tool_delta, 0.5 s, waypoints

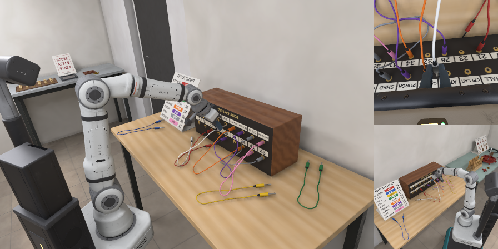R 90 511 1021, 47 83 31, -53 -1 85, 12. Base. Camera 682, -5 43 90, 99 11 0

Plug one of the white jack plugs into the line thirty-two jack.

R542483570501499499488 B500500500
